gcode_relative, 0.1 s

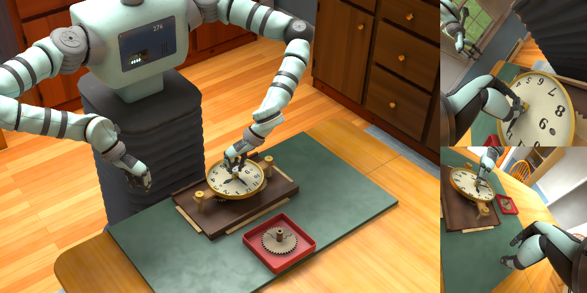R 373 -221 187, 0 1 -100, 87 50 0, 15, tips 13 20 105, 12 58 106, 5 36 62. L 416 68 123, 0 0 -100, 29 96 0, 6, tips 14 -27 104, 13 -53 105, 6 -37 53. Base. Camera 1453 -682 1264, -64 43 -63, 58 81 -3

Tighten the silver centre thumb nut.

T1 G91 G1 X0.0 Y0.0 Z0.0 A0.0 B0.0 C0.0 S14.9
T2 G91 G1 X-0.1 Y-0.7 Z0.3 A0.0 B0.0 C-10.8 S0.0
